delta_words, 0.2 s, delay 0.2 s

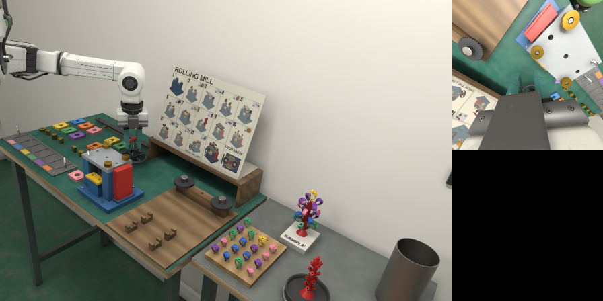R -248 563 1070, 1 100 2, -96 2 -29, 28. Base. Camera 741, 6 46 89, 99 -12 0

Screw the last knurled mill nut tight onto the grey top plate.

R right 75 down 11 near 11 tipaway 1 ccw 33 tipright 2 B500500500
